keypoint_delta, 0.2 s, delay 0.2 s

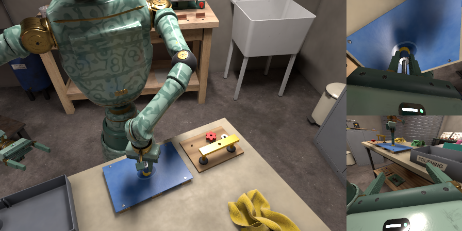R -561 743 547, 94 7 -34, -31 -28 -91, 110. L -113 730 490, 0 100 0, -98 0 20, 24. Base. Camera 1586, -1 69 73, 100 2 0

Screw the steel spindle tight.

R500500500 L500501500535499509467499490 B500500500
